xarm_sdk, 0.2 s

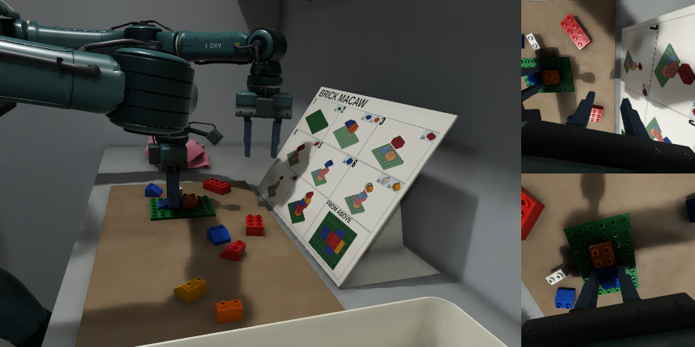R 401 70 38, 0 0 -100, 1 -100 0, 31. L 580 55 138, 0 0 -100, 97 -25 1, 44. Base. Camera 349 -644 327, 30 90 -31, 95 -30 6
right.set_servo_cartesian([401.3, 69.7, 37.5, -180.0, -0.1, 0.3])
right.set_gripper_position(237)
left.set_servo_cartesian([580.1, 55.1, 138.1, 179.7, 0.1, 75.7])
left.set_gripper_position(337)
base.move(0.0, 0.0, 0.0)

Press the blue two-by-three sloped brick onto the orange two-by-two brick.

right.set_servo_cartesian([401.3, 69.6, 36.8, -180.0, -0.1, 0.3])
right.set_gripper_position(324)
left.set_servo_cartesian([580.5, 55.1, 138.4, 179.7, 0.1, 75.7])
base.move(-0.2, -0.1, 0.0)
